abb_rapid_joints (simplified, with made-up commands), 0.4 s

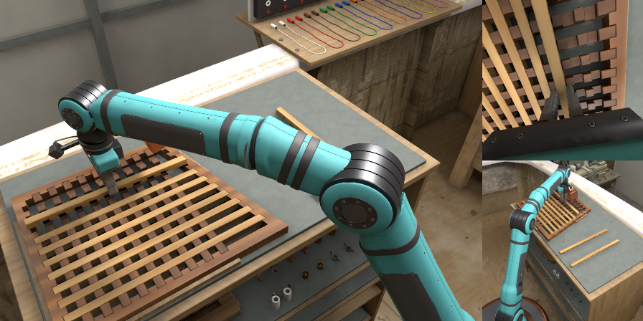R joints -48 26 66 1 87 123, 633 640 66, 0 2 -100, 97 25 0, 17. Camera -143 564 788, 70 -22 -67, -32 -95 -2
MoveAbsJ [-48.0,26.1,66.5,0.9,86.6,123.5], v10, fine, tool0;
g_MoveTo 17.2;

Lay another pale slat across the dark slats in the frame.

MoveAbsJ [-48.0,25.9,67.3,0.9,85.9,123.5], v20, fine, tool0;
g_MoveTo 0.1;
